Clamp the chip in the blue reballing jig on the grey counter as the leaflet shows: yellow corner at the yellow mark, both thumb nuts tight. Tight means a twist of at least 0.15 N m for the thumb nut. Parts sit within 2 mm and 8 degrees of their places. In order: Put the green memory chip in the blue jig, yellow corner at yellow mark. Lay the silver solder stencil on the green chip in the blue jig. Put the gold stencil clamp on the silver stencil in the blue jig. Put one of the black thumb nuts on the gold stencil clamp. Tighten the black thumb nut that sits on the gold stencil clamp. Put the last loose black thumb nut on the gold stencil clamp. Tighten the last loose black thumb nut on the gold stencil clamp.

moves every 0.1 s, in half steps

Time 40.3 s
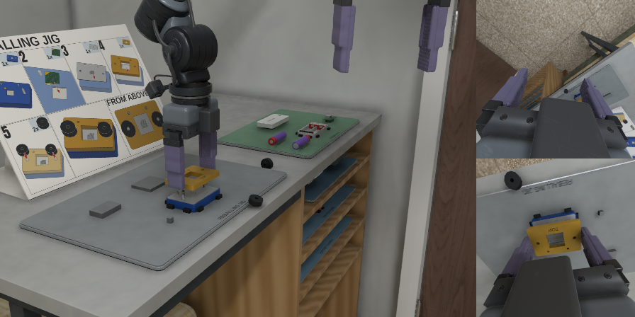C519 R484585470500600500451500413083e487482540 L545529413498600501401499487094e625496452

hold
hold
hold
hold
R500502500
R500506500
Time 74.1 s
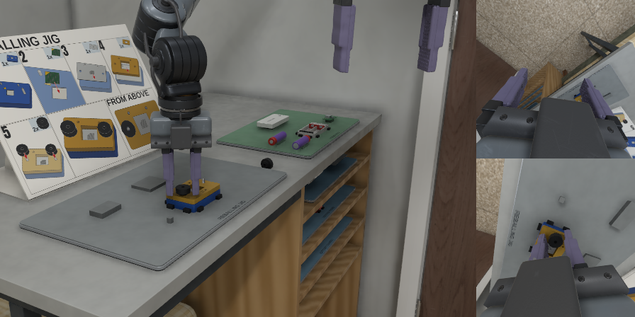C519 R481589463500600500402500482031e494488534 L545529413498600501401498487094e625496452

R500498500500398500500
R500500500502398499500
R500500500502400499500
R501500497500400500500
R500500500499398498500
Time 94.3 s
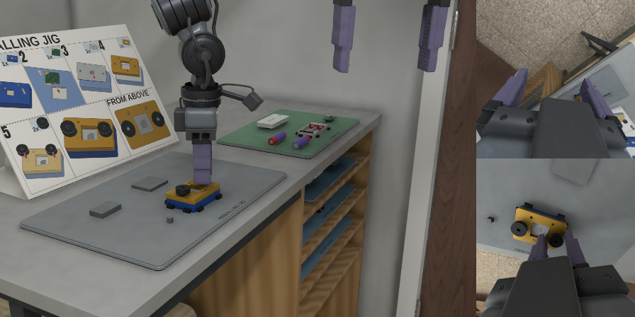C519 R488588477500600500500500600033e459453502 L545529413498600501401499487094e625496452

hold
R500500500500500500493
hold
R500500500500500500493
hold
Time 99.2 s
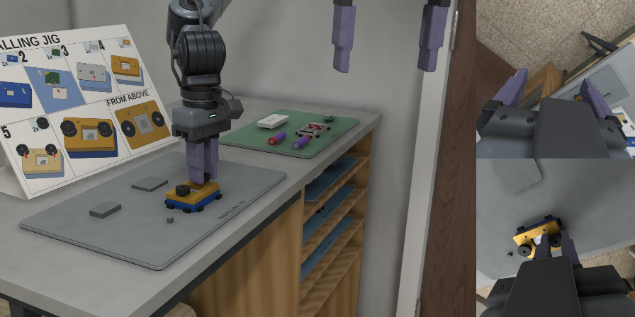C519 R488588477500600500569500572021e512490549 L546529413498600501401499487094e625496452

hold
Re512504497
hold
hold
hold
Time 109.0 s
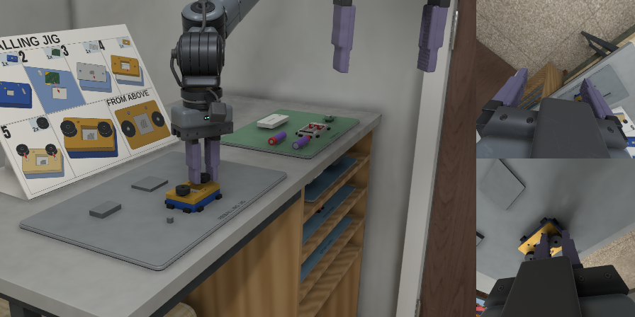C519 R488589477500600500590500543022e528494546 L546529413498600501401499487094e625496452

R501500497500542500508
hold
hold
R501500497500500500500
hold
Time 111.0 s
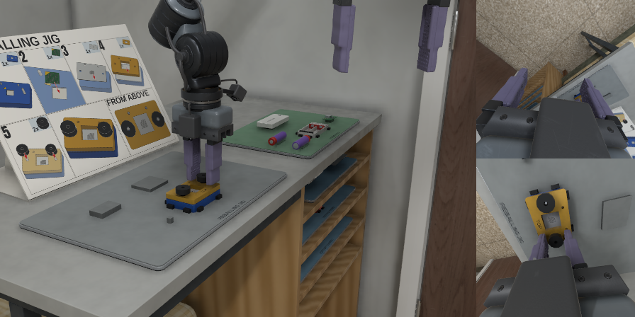C519 R488589477500600500410500544030e489482545 L545529413498600501401498487094e625496452

R502500499499396498500
R500500500500396500500
R499500498500396500500
R500500500500396500500
R500500500500396500500
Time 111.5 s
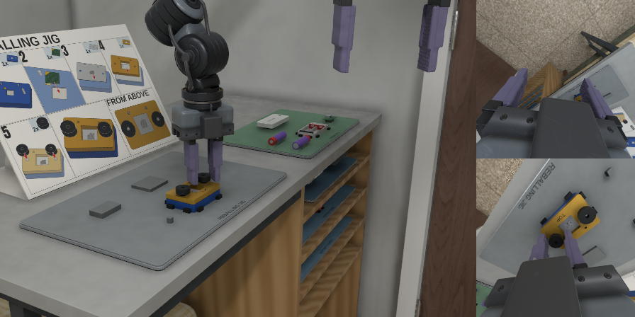C519 R489589477500600500415500448030e477476540 L545529413498600501401498487094e625496452

R500498500502396499500
R500498500502396499500
R500500500500396500500
R500500500500396500500
R500500500500394500500
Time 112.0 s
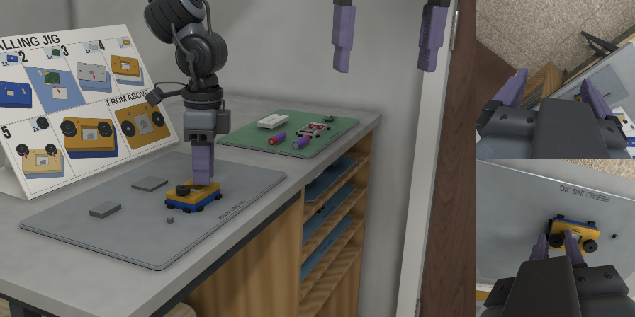C519 R489589477500600500499500400030e470471533 L545529413498600501401499487094e625496452

R499500498500394500500
R500500500500396500500
R500500500500396500500
R500500500500396500500
R500500500500396500500
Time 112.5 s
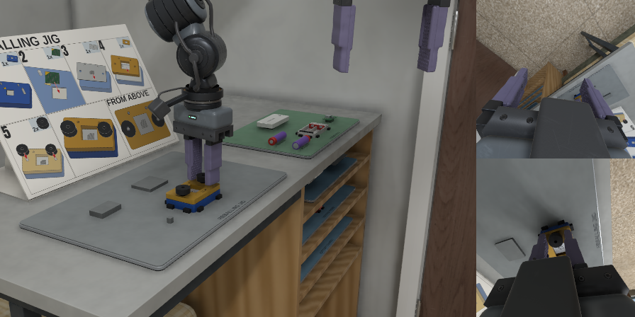C519 R488589477499600500584500445030e465466527 L545529413498600501401499487094e625496452

R500500500502394499500
R500500500502394499500
R502500499500394500500
R502500499500396500500e486482471
R500500500500398500500
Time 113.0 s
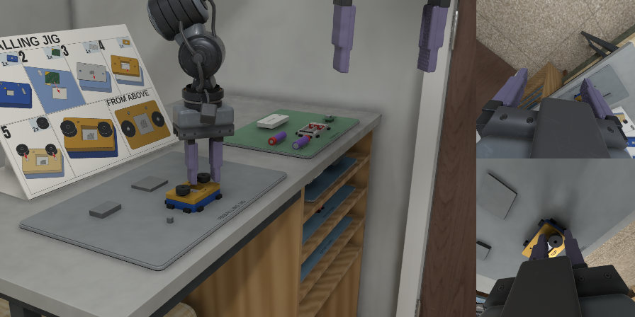C519 R489589477499600500591501542030e462462520 L545529413498600501401499487094e625496452

R499498498500410500500
R500498500502426499493
R501500502502458499500
R500500500500486500493
hold
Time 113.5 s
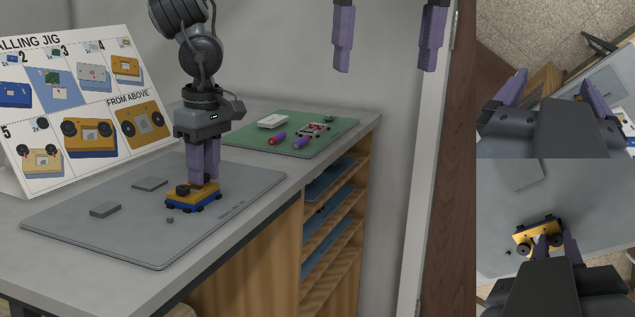C519 R489589477500600500563500578024e460460516 L545529413498600501401498487094e625496452

R500500500500500500493
R500500500500500500493
hold
R500500500500500500493
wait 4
R498500501
hold
hold
R498500501500518500500
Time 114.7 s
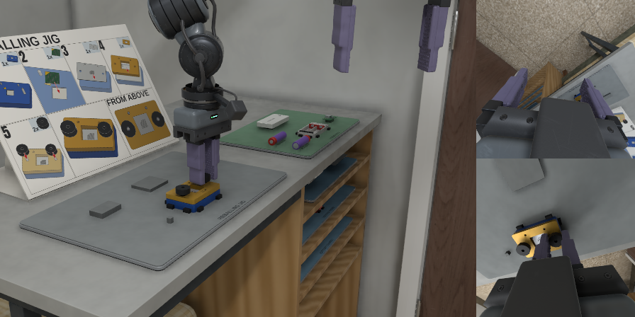C519 R489589477500600500564500577023e460460516 L545529413498600501401499487094e625496452

R498500501500542500500
R498500501500570500500
R498500501500592500500
R498500501500602500500
R500500500500604500500
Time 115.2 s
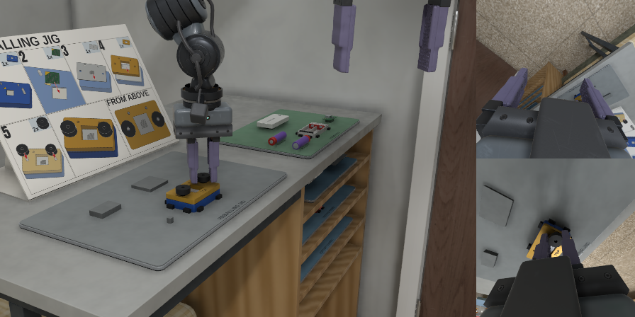C519 R488589477500600500600500509023e462462521 L545529413498600501401499487094e625496452

R500500500500606500500
R500500500498606501500
R500500500498606501500
R500500500500606500500
R500500500500604500500
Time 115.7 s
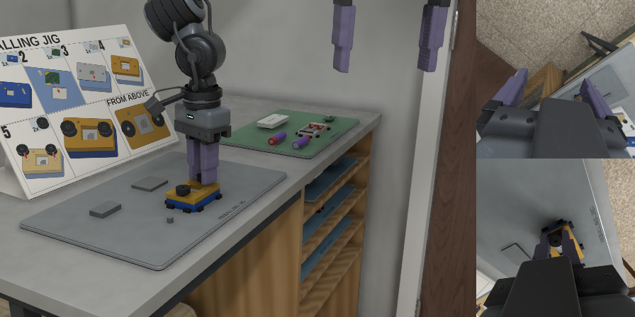C519 R488589477500600500560500420023e466467528 L545529413498600501401498487094e625496452

R500500500500604500500
R500500500500606500500
R500500500500606500500
R500500500500604500500
R500500500500606500500
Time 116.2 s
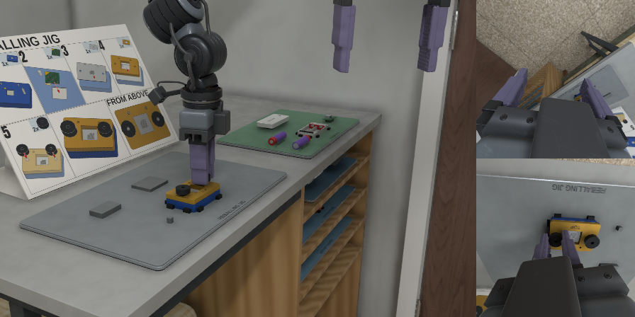C519 R488589477500600500464500407023e471471535 L545529413498600501401498487094e625496452

R500500500500606500500e521514518
R500500500500606500500
R499500498500604500500
R499500498500604500500
R499500498500606500500
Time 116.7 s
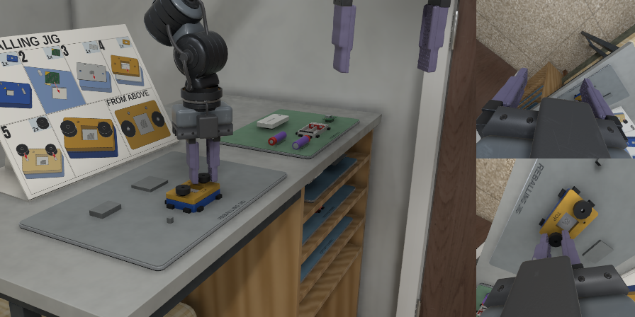C519 R488589477500600500402500481023e478476540 L546529413498600501401499487094e625496452

R499500498500606500500
R499500498500604500500
R499500498500604500500
R499500498500606500500
R499500498500606500500
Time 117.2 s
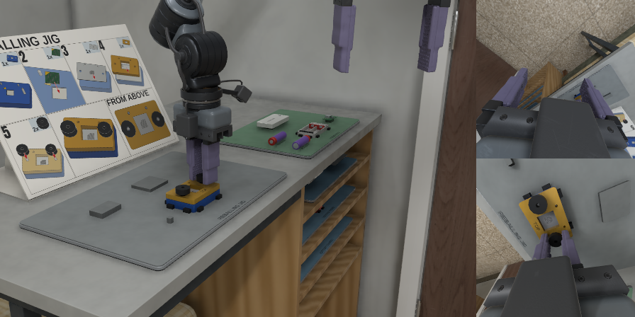C519 R488589477501600500432500573023e491483546 L546529413498600501401499487094e625496452

R499500498500604500500
R499500498500604500500e561524511
R499500498501606502500
R499500498501606502500
R499500498500604500500
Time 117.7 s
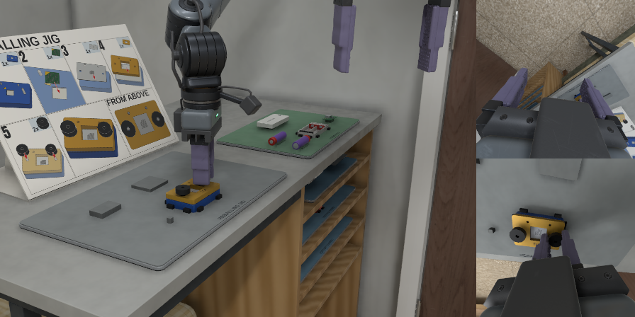C519 R488589477500600500527500596023e510490548 L546529413498600501401499487094e625496452

R499502498498604501500
R499500498500604500500e572514490
R500500500500604500500
R499500498500604500500
R499500498500602500500e583510464
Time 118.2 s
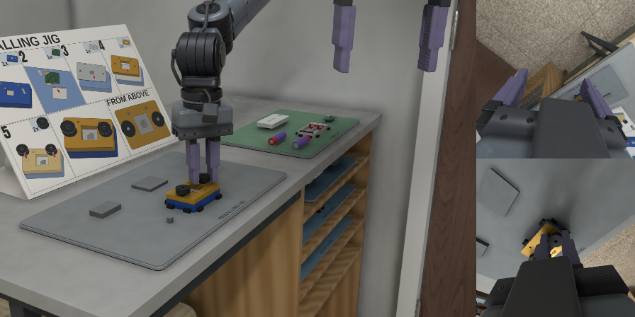C519 R488589477500600500596500529023e531494544 L546529413498600501401499487094e625496452

R500500500500590500500e579506460
R500500500500572500514e561502461
R500500500500540500508
R500500500500514500500
hold
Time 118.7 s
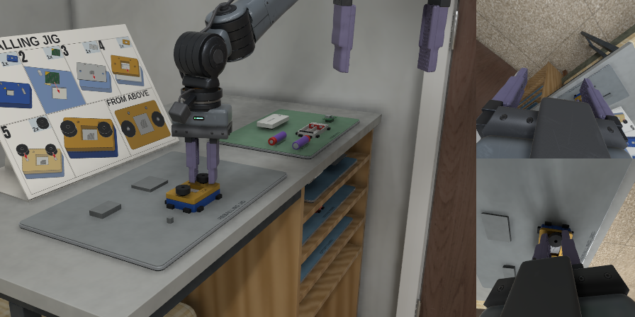C519 R488589477500600500599500484024e544495537 L545529413498600501401499487094e625496452

hold
hold
hold
hold
hold
R500500500500482500500
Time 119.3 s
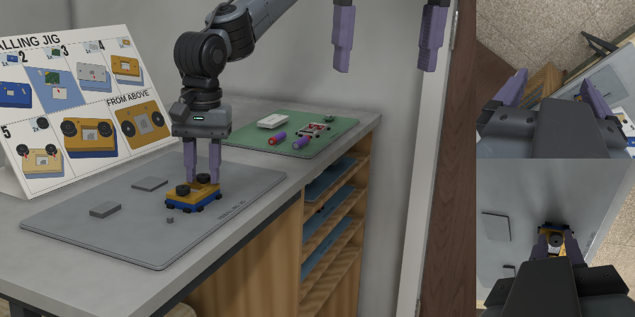C519 R488589477500600500599500486031e544495537 L545529413498600501401499487094e625496452

R500500500500460500500
R498500501500434500500
R500500500500410500500
R500500500500400500500
R500500500500400500500e440494529
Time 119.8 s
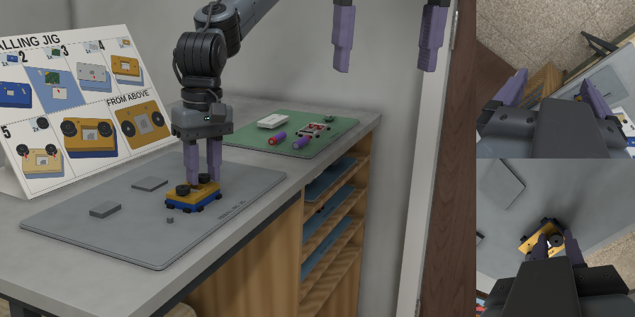C519 R488589477500600500581500558031e535494543 L545529413498600501401498487094e625496452

R500500500500398500500
R498500501500398500500
R500500500501400497500
R502500499501400497500e425486509
R499500498499400498500
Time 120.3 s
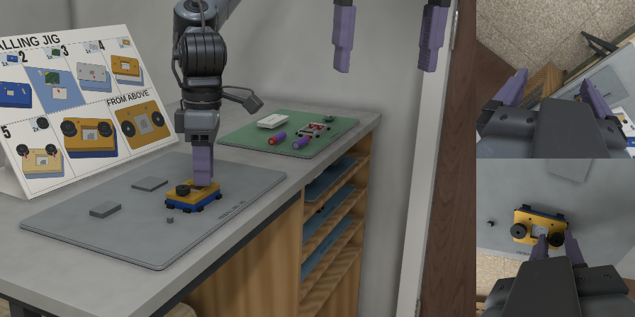C519 R489589477500600500497500600031e516491548 L545529413498600501401499487094e625496452

R498500501500400500500
R500500500500400500500
R500500500502400499500
R500500500502398499500
R500500500499398498500
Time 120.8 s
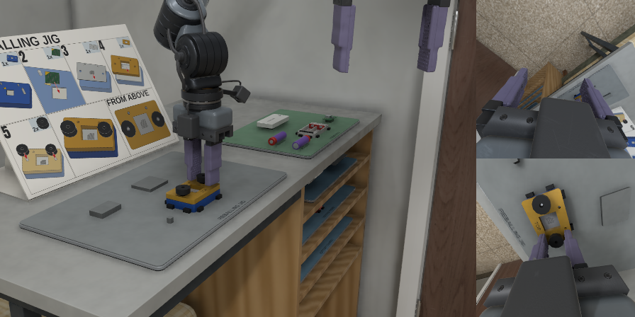C519 R488589477500600500415500553031e496485547 L545529413498600501401498487094e625496452

R500500500499400498500
R500500500500400500500
R499500498500400500500
R500500500502398499500
R500500500502398499500
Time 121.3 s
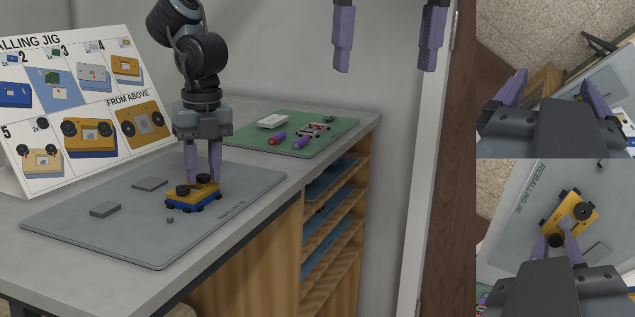C519 R488589477500600500409500459031e482478542 L545529413498600501401498487094e625496452

R500500500500400500500
R500498500500400500500
R500498500500398500500
R501500497499398498500
R500500500500402500500
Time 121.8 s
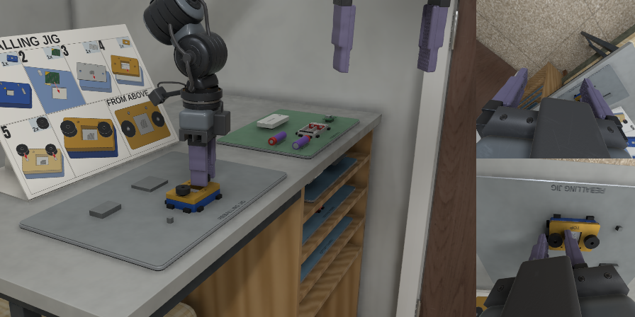C519 R488589477500600500482500402031e473473536 L545529413498600501401498487094e625496452

R500500500500412500500
R500500500500428500493
R500500500500458500500
R501500502500486500493
hold
